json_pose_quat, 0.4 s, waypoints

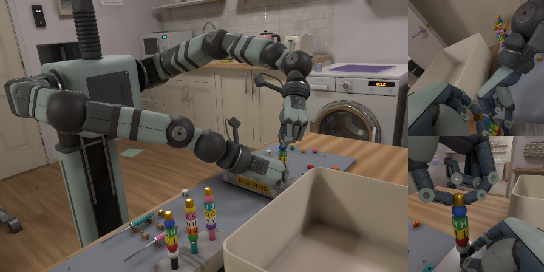R 664 91 66, -6 74 -67, 100 8 0, 0, tips 13 30 104, 14 47 105, 6 38 53, -9 36 47. L 663 102 141, -19 -17 -97, -67 74 0, 2, tips 15 -27 90, 16 -48 92, 6 -37 56, -8 -34 50. Base. Camera 1002 -510 410, -66 68 -32, 74 67 -8
{"right": {"position": [0.664, 0.091, 0.066], "rotation": [0.297, -0.620, -0.672, -0.276], "gripper": 0.000, "thumb": [0.013, 0.030, 0.104], "index": [0.014, 0.047, 0.105], "middle": [0.006, 0.038, 0.053], "ring": [-0.009, 0.036, 0.047]}, "left": {"position": [0.663, 0.102, 0.141], "rotation": [0.122, 0.358, -0.924, 0.045], "gripper": 0.002, "thumb": [0.015, -0.027, 0.090], "index": [0.016, -0.048, 0.092], "middle": [0.006, -0.037, 0.056], "ring": [-0.008, -0.034, 0.050]}, "base": [0.000, 0.000, 0.000]}

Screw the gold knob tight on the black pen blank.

{"right": {"position": [0.663, 0.093, 0.066], "thumb": [0.015, 0.040, 0.101], "index": [0.015, 0.038, 0.102], "middle": [0.005, 0.038, 0.052], "ring": [-0.008, 0.036, 0.048]}, "left": {"position": [0.662, 0.102, 0.140], "rotation": [0.127, 0.358, -0.924, 0.046], "gripper": 0.005, "thumb": [0.015, -0.026, 0.090], "index": [0.017, -0.050, 0.092], "middle": [0.005, -0.037, 0.056], "ring": [-0.008, -0.034, 0.051]}}
